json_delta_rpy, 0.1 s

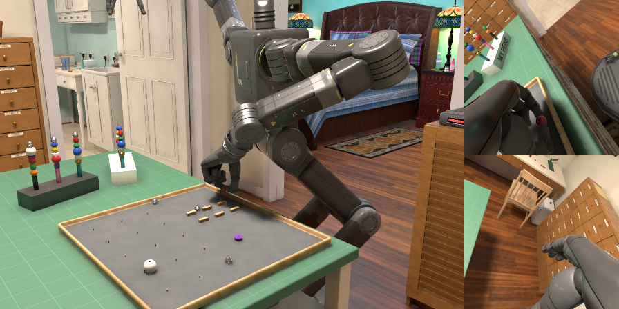R 415 -369 480, 0 0 -100, 100 0 0, 96, tips 15 -12 123, 21 106 124, 4 106 125, -13 107 122, -28 104 102. L 235 341 24, 1 0 -100, -42 91 0, 3, tips 18 -33 106, 18 -59 108, 6 -44 65, -10 -41 57, -21 -40 52. Base. Camera 479 1350 423, -24 -93 -28, -97 26 -1

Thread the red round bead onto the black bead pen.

{"left": {"position": {"x": 12.8, "y": -18.3, "z": 6.3}, "grip": 0.00, "index": {"index_x": 0.5, "index_y": 0.2, "index_z": -1.0}}}
